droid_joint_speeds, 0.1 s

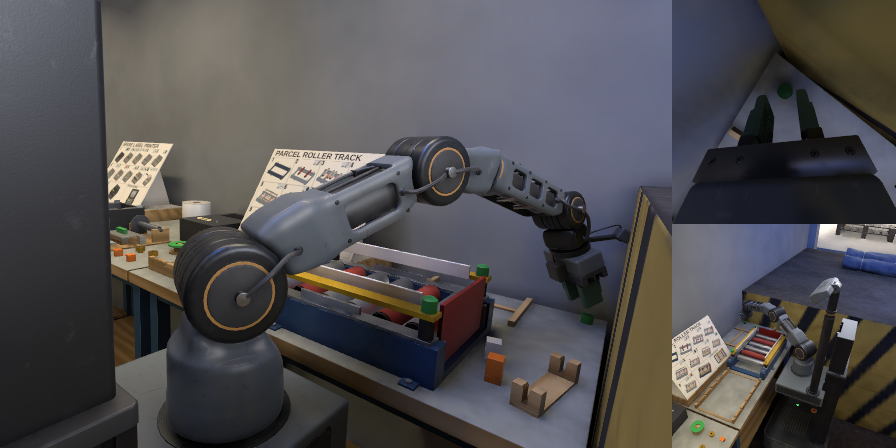R joints 25 57 50 -11 48 26, 679 -318 58, 33 -31 -89, -70 -71 -1, 31. Torso joints 434. Base. Camera -223 -362 299, 79 59 -17, 60 -80 6

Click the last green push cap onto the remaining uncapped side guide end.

[0.01, -0.01, 0.02, 0.00, -0.02, -0.01, 0.67, 0.000, 0.000, 0.000, 0.00]
